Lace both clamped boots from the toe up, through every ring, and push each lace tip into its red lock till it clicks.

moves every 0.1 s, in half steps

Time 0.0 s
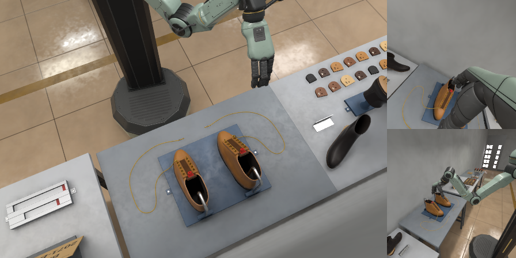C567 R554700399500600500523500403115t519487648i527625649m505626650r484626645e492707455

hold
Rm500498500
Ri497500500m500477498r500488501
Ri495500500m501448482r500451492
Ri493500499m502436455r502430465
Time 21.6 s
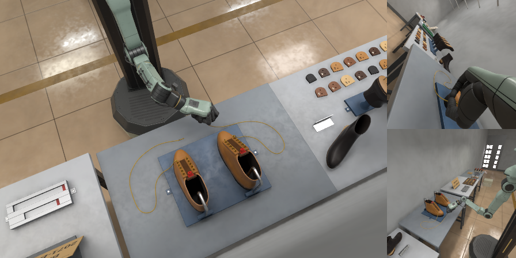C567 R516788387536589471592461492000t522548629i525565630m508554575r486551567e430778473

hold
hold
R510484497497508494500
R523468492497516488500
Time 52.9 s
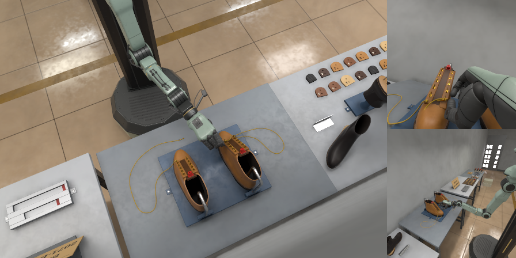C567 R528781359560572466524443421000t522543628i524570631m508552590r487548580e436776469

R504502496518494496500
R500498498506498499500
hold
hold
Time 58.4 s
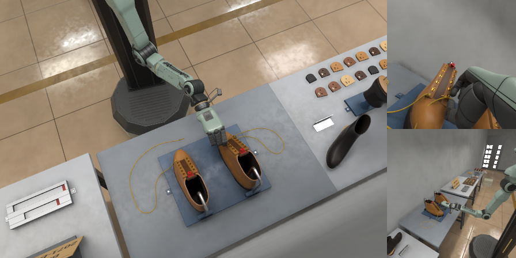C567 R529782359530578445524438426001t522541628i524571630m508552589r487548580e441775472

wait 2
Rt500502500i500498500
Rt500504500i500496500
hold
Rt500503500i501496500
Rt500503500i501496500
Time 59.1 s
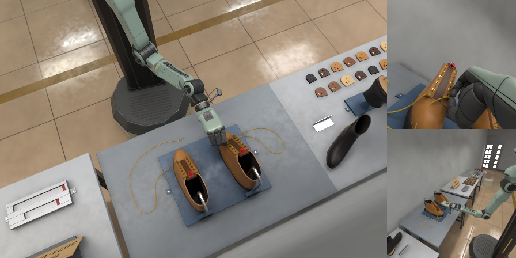C567 R529782359530578445524438426000t522546628i525567631m508552589r487548580e441775472

hold
Rt500503500i500497500
Rt500503500i500496499
R496498500t500499500i500500499
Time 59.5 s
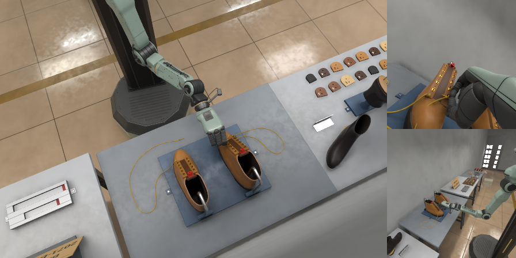C567 R529782359530578445524438426000t522548629i525564631m508552589r487548580e441775472

R488496497t500502498i500496498m500500499r500500499
R481496494t501505497i501494497m500500496r500500496
R479496494t501507497i501493497
R478494496m500500496r500500496
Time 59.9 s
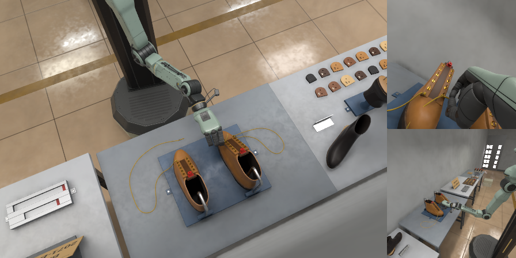C567 R526781358531578445524438426000t522547629i525563631m508552586r487548577e440776472

R474492498500500502500m500500496r500500497
R470486503m500500496r500500497
R471480509m500500496r500500497
R477480510m500500496r500501497
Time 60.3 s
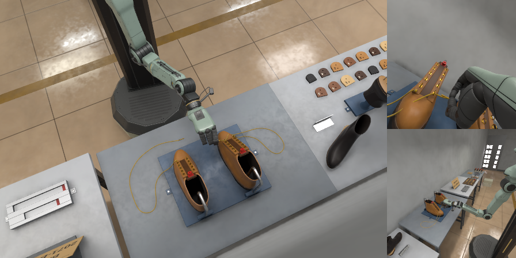C567 R519778359530578445525438426000t522548629i525564631m508552581r487548573e437777474

R489490507
Rm500500497r500501497
hold
Rm500501498r500501497
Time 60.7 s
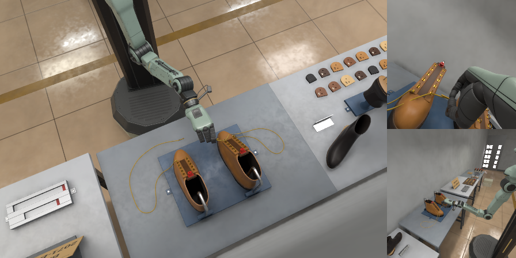C567 R518777360530578445525438426000t522548629i525564631m508552578r487550570e436777475

hold
R500488498
R498462496500498498500m500501499r500502499
R494436497
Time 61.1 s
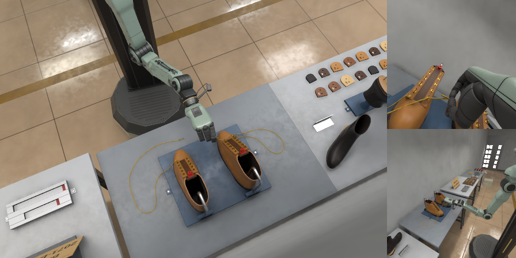C567 R518771359531578445525438426000t522548629i525564631m508554576r487551567e437777474

R492420495500496496500
R493408493500496496500
R493402493500496496500
R494400495500496496500
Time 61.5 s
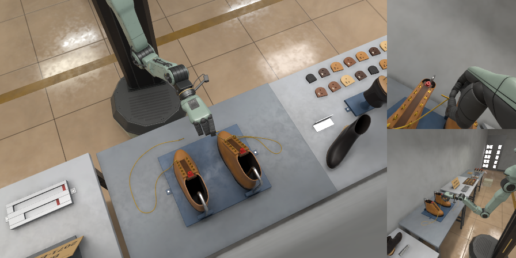C567 R516753358534576445525437427000t522548629i525564631m508554576r487552567e440775467

R491400493500496498500
R491398493500494498500
R491398493500494496500
R491398493498496496500
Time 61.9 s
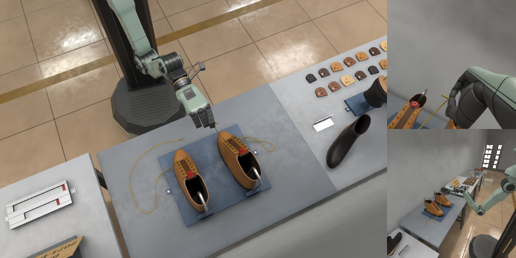C567 R514727356539575447526435428000t522548629i525564631m508554576r487552567e446769456

R494398495498496496500
R494398495500496496500
R491398493500496496500
R491398493500494496500
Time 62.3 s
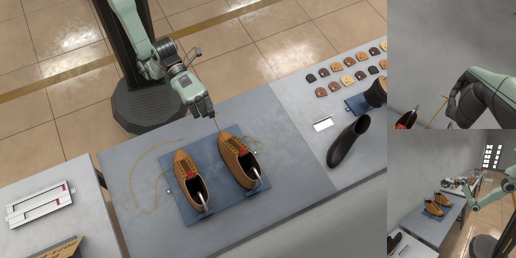C567 R513705355543573447527434430000t522548629i525564631m508554576r487552567e453760442

R491398493500494496500
R491398493500496496500
R493398493500496496500
R493398493500496496500
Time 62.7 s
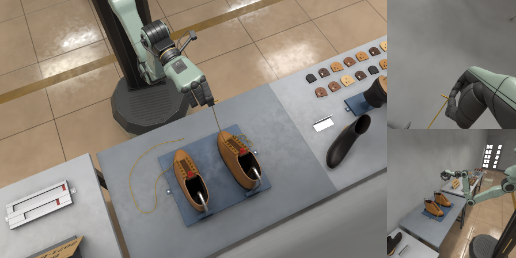C567 R511682353547572449528433431000t522548629i525564631m508554576r487552567e458745427

R491398493500496496500
R492398495498496496500
R492398495498496496500
R491400493500494496500
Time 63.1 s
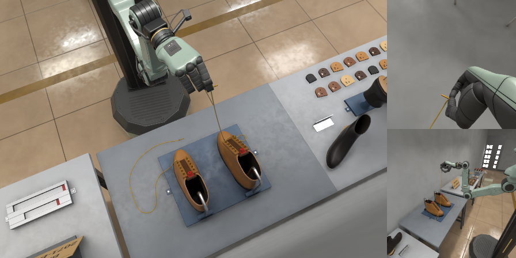C567 R510659352550570450528432432000t522548629i525564631m508554576r487552567e461727414

R493398493500494496500
R491398493498496496500
R492398495498496496500
R492398495499496494500
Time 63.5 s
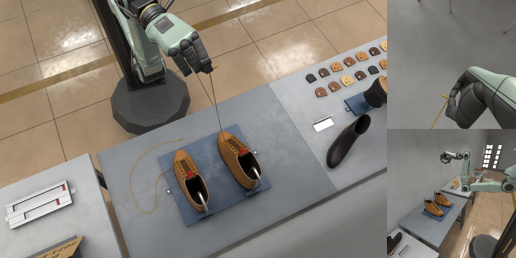C567 R508636350554569452529431434000t522548629i525564631m508554576r487552567e461707404

R492400495499496494500
R491406493498496496500
R494416495498496496500
R496428496
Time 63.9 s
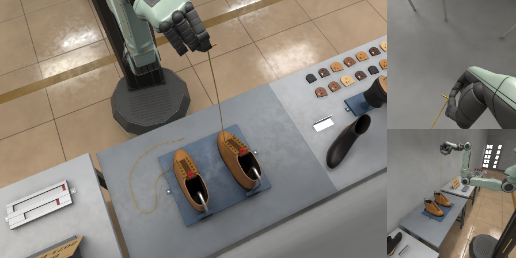C567 R507616349557567453529430435000t522548629i525564631m508554576r487552567e459687399

R496442496498498496500
R498462498
R498484498
hold
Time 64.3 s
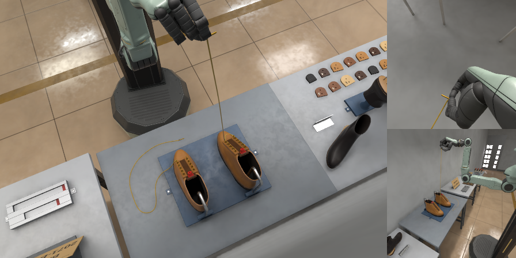C567 R506609349558566453529429436000t522548629i525564631m508554576r487552567e458679398

hold
hold
hold
hold
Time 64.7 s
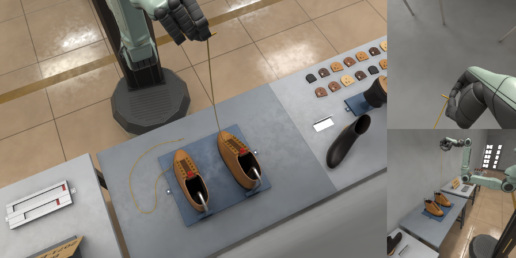C567 R506609349559566453529429436000t522548629i525564631m508554576r487552567e458680398

hold
hold
hold
hold
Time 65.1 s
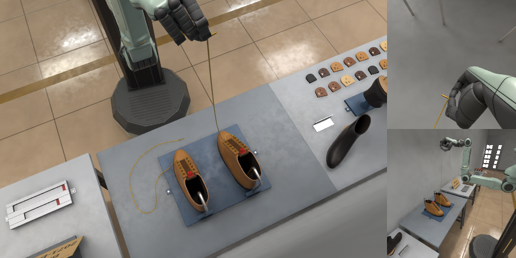C567 R506609349559566453529429436000t522548629i525564631m508554576r487552567e458680398

hold
hold
hold
hold
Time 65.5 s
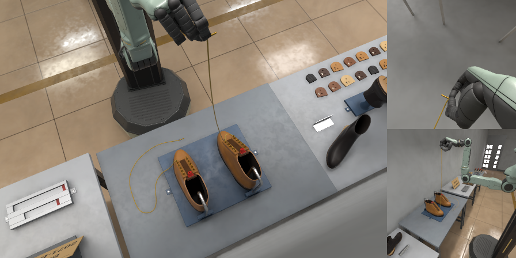C567 R506609349559566453529429436000t522548629i525564631m508554576r487552567e458680398

hold
hold
R500506500
R500518500e500516500
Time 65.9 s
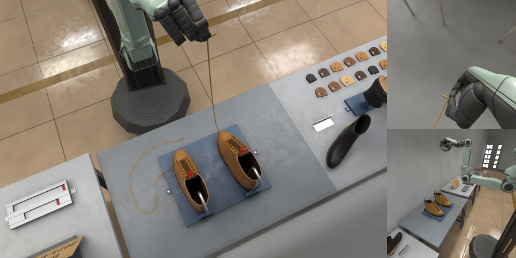C567 R506610349559566453529429436000t522548629i525564631m508554576r487552567e458680398

R500530500e500528500
R500540500e500538500
R500544500e500542500
R500540500e500538500
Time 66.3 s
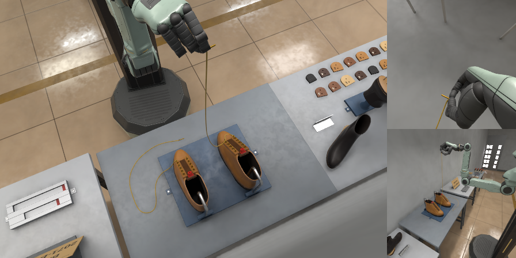C567 R506620349558566453529429436000t522548629i525564631m508554576r487552567e458689398

R500532500e500532500
R500532500e500530500
R500530500e498526498
R500532500e498530498
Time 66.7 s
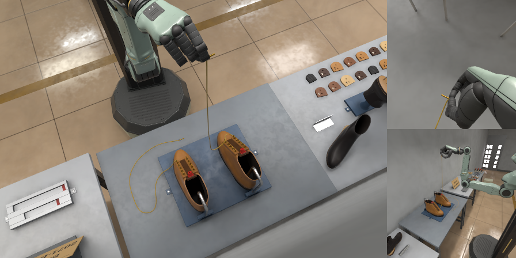C567 R507627349559566453529429436000t522548629i525564631m508554576r487552567e458696398

R500540500e498536498
R500544500e500542500
R500540500e500538500
R500536502e500534500
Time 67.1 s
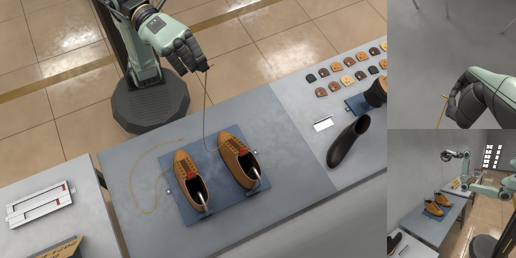C567 R507636349559566453529429436000t522548629i525564631m508554576r487552567e458705398

R500532502e498530498
R500536500e498532498
R500536500e498532498
R500526500e498524498
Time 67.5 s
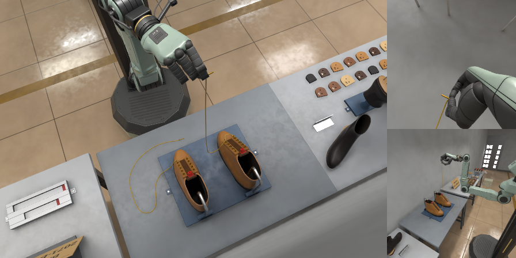C567 R507643349559566453529429436000t522548629i525564631m508554576r487552567e458713398

R500512500
R500502500500500500500
hold
hold
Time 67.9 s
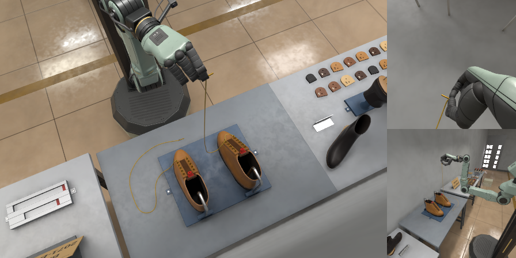C567 R507644349559566453529429436000t522548629i525564631m508554576r487552567e458715398

hold
R500500500
hold
hold
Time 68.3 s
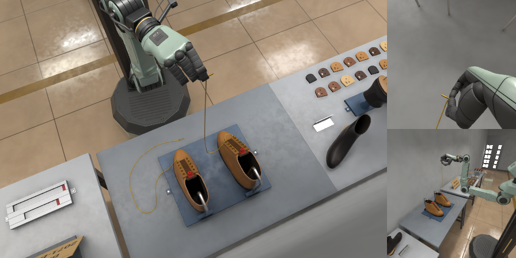C567 R507644349559566453529429436000t522548629i525564631m508554576r487552567e458715398

R500512502
R502532502
R504554502
R506570501502500500500
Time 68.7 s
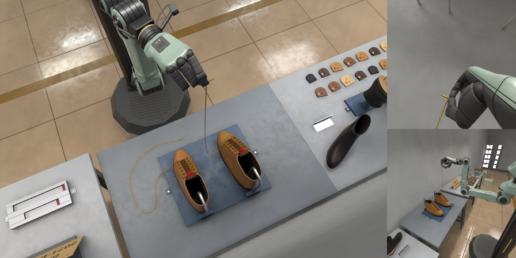C567 R507653349559566453528429436000t522548629i525564631m508554576r487552567e458721399

R508582503502502500500
R510594503
R510602503
R510604503502502502500
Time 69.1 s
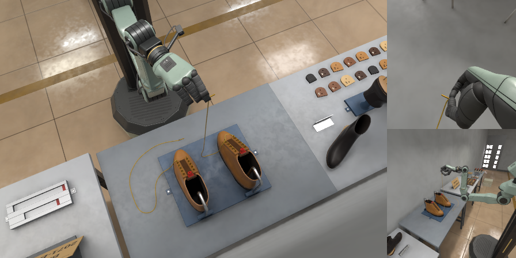C567 R509674350558566453528429435000t522548629i525564631m508554576r487552567e459741403

R508602503
R508602505502500500500
R510604505502500500500
R510604503502502500500
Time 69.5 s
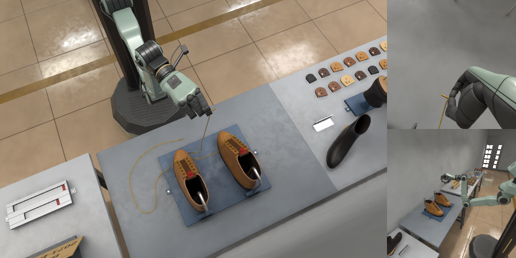C567 R511697351558567453527430434000t522548629i525564631m508554576r487552567e458763412

R508602503
R508602503502502500500
R510604503
R510604505
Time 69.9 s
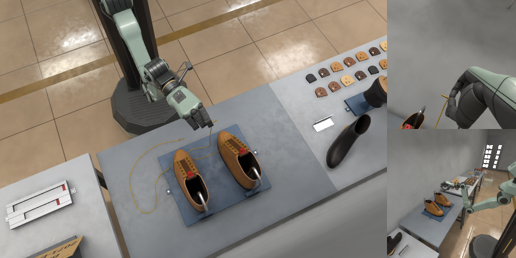C567 R513720352557567453526430433000t522548629i525564631m508554576r487552567e454781425

R508602505502502500500
R508602503
R510604503
R510604503500502500500
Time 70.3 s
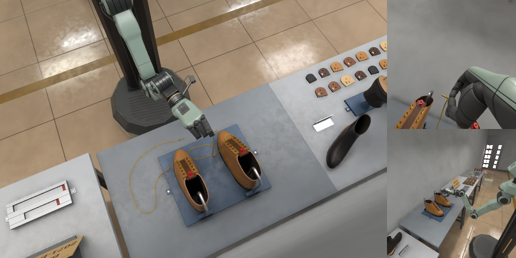C567 R515743352557567452525431432000t522548629i525564631m508554576r487552567e449796440

R510602505502502500500
R510598505
R517584509504500498500
R529566514505498492500
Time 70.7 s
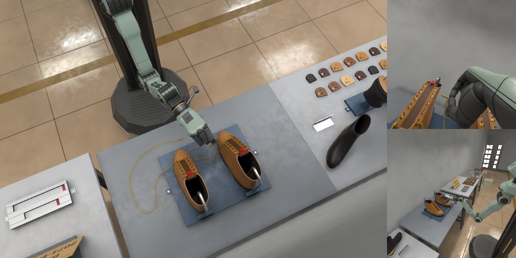C567 R518762354557568453524432431000t522548629i525564631m508554576r487552567e443804453

R542544519509496487500
R548524522511494485500
R542516525509494487500
R528520524505496492500
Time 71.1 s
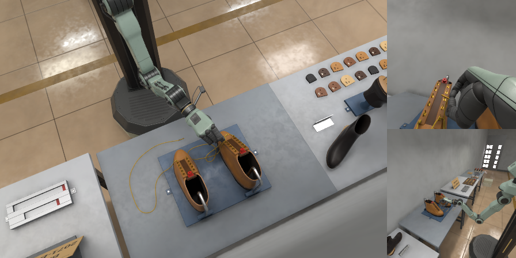C567 R529769359566564461520435427000t522548629i525564631m508554576r487552567e444806458

R520524524
R514526525
R510526523
R508522521
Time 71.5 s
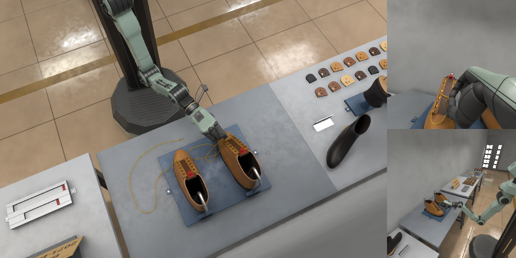C567 R532775365567564461519435427000t522548629i525564631m508554576r487552567e442809463

R505516516
hold
hold
R500500500500500502500
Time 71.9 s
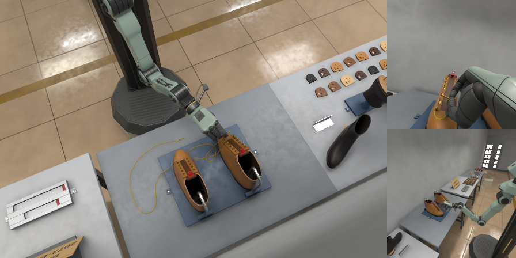C567 R532777366566564461519435427000t522548629i525564631m508554576r487552567e442809465

R502500500497508512500
R504500500494518523500
R504500500492520525500
R504500500492520527500
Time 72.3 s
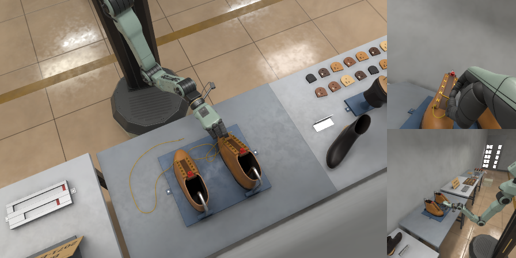C567 R532777366550571451521435427000t522548629i525564631m508554576r487552567e445808465

R504500500492522527500
R504500500492522527500
R506502497492520527500
R508504495492520525500
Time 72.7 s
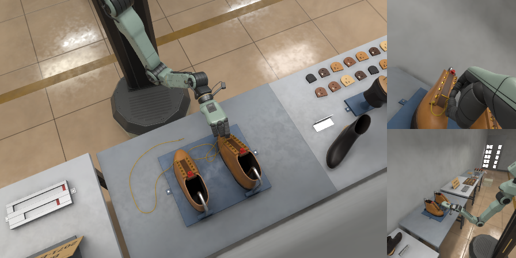C567 R532777365527575440522434428000t522548629i525564631m508554576r487552567e453806465

R505508494495512516500
R505510494499504508500
R501506494
hold
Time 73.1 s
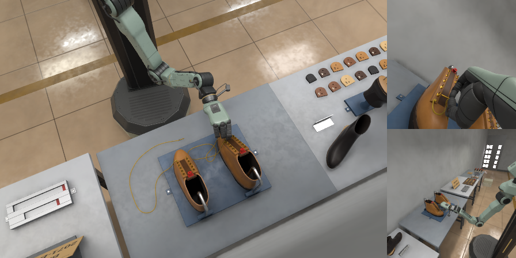C567 R533779363520576438523435428000t522548629i525564631m508554576r487552567e456805464

hold
hold
R500500496506502501500
R502500496512502505500
R506500497510500503500
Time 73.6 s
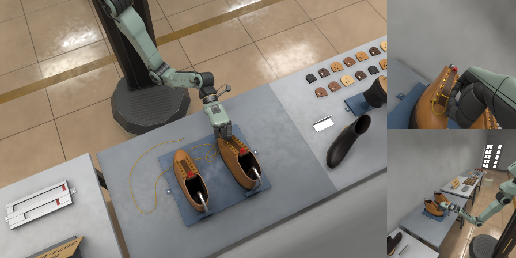C567 R533779363518579441524439425000t522548629i525563631m508554576r487552567e457804462

R510502501
R510504501502496498500
R510504501501492494500
R508504499503490490500
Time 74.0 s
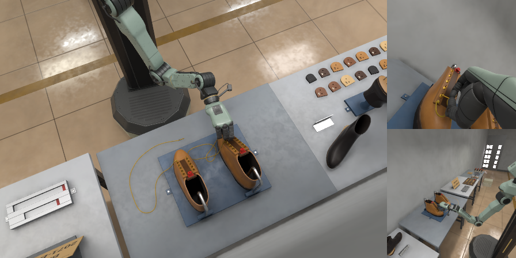C567 R535780363521580444525440424000t522548629i525563631m508554576r487552567e458803462

R508504497505486488500
R508506499505484486500
R508504499505484484500
R508504499505484484500
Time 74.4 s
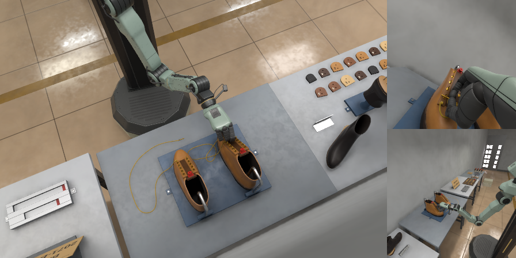C567 R538781363536579450527440425000t522548629i525563631m508554576r487552567e454804461

R506504499505486486500
R504502500503492490500
hold
hold
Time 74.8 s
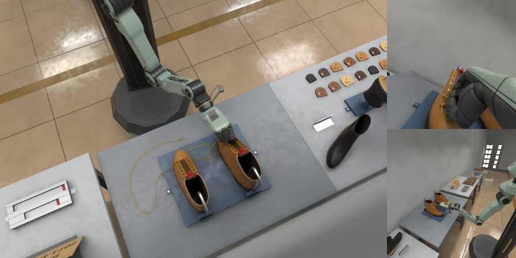C567 R539782363545577454528440425000t522548629i525563631m508554576r487552567e452805461

hold
Rt501504497i501497497m500499503r500498503
Rt500499499i500502499m500498509r500498506
Rt500495500i499506500m500499508r500496509
Ri499507500r500499507
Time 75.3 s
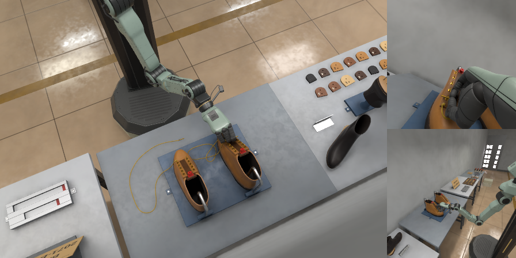C567 R539782363545577454528440425000t522546628i525566630m508552583r487549573e452805461

Rm500500503r500499507
Ri500502500m500500503
hold
R498498502m500500503
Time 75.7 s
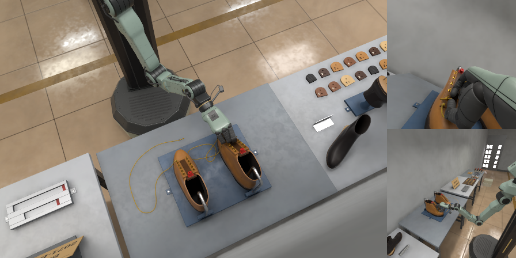C567 R539782363545577454528440425000t522543629i524571630m508553586r487548580e452805461

R494494504
R489488509m500500502
R487486511
R487486511
